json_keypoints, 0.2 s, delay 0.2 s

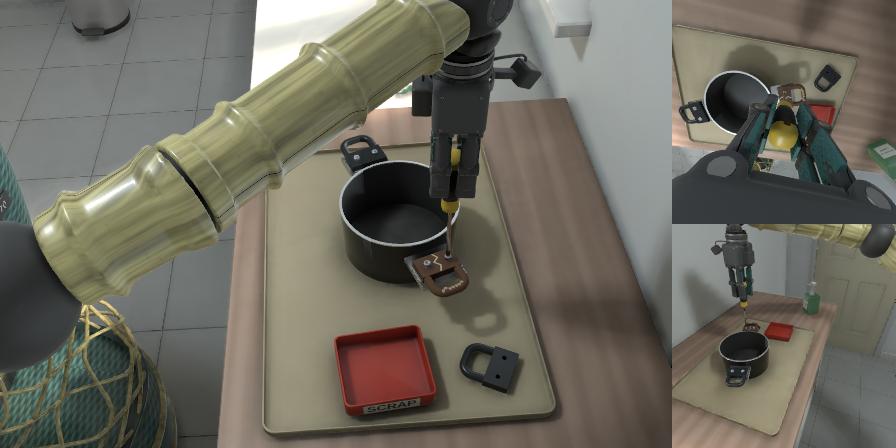R 859 -46 236, 1 0 -100, 6 -100 0, 27. Camera 845 -688 836, -13 67 -73, 99 14 -5
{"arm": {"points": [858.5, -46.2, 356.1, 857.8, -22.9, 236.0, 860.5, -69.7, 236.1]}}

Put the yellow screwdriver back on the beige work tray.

{"arm": {"points": [856.6, -44.9, 377.3, 851.1, -27.5, 257.3, 862.2, -63.3, 257.4]}}
